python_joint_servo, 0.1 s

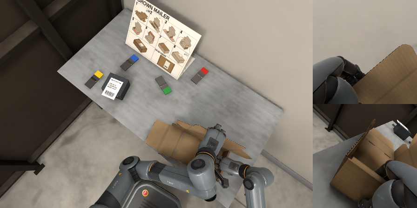R joints 23 38 -24 103 76 -84 -52, 517 -144 822, 0 0 -100, 0 100 0, 3, tips 17 44 121, 25 63 123, 6 65 123, -14 66 120. L joints 43 12 -36 118 -2 -105 46, 563 7 1080, 28 -1 -96, -96 3 -28, 40, tips 17 -18 123, 26 -75 124, 6 -75 124, -13 -40 67. Torso joints 629. Base. Camera 359 163 1827, 28 14 -95, 49 -87 1
right.servo_j([0.409, 0.671, -0.413, 1.806, 1.329, -1.460, -0.914])
right.gripper.move(0.003)
right.move_thumb(0.017, 0.044, 0.121)
right.move_index(0.025, 0.063, 0.123)
right.move_middle(0.006, 0.065, 0.123)
right.move_ring(-0.014, 0.066, 0.120)
left.servo_j([0.754, 0.202, -0.629, 2.053, -0.033, -1.830, 0.811])
left.gripper.move(0.040)
left.move_thumb(0.017, -0.018, 0.123)
left.move_index(0.026, -0.075, 0.124)
left.move_middle(0.006, -0.075, 0.124)
left.move_ring(-0.013, -0.040, 0.067)
torso.move(0.629)
base.move(0.000, 0.000, 0.000)

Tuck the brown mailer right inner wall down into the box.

right.servo_j([0.409, 0.669, -0.417, 1.799, 1.325, -1.457, -0.916])
right.gripper.move(0.000)
right.move_thumb(0.022, 0.066, 0.110)
right.move_index(0.023, 0.046, 0.117)
right.move_middle(0.006, 0.052, 0.117)
right.move_ring(-0.014, 0.062, 0.119)
left.servo_j([0.780, 0.199, -0.610, 2.017, -0.016, -1.817, 0.802])
left.gripper.move(0.039)
left.move_thumb(0.017, -0.019, 0.123)
left.move_index(0.026, -0.074, 0.125)
left.move_middle(0.006, -0.074, 0.124)
